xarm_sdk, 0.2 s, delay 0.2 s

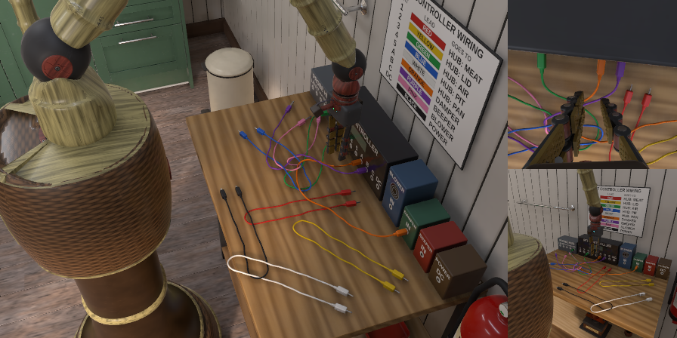R 666 -12 97, 0 -1 -100, 15 -99 1, 25. Base. Camera 160 -952 1088, 19 68 -71, 96 -29 -3
arm.set_servo_cartesian([666.3, -11.6, 96.6, 179.6, 0.3, 8.5])
arm.set_gripper_position(161)
base.move(0.0, 0.0, 0.0)

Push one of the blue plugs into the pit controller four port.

arm.set_servo_cartesian([616.6, 69.0, 96.6, 180.1, 0.7, 43.8])
arm.set_gripper_position(179)
base.move(-0.1, 0.0, 0.0)
